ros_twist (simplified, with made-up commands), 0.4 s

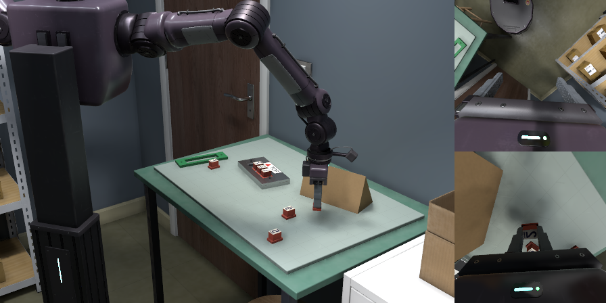R 100 -692 71, 0 0 -100, -99 -13 0, 27. L 364 253 408, 0 0 -100, 0 100 0, 110. Base. Camera -1292 -891 797, 88 29 -38, 31 -95 -2

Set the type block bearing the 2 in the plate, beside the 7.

right_twist: {linear: {x: 0.159, y: 0.154, z: 0.053}, angular: {x: -0.03, y: 0.07, z: 1.23}}
right_gripper: {position: 0.000}
left_twist: {linear: {x: 0.001, y: 0.001, z: -0.001}, angular: {x: 0.00, y: 0.00, z: 0.00}}
left_gripper: {position: 0.110}
cmd_vel: {linear: {x: 0.000, y: 0.000}, angular: {z: 0.000}}
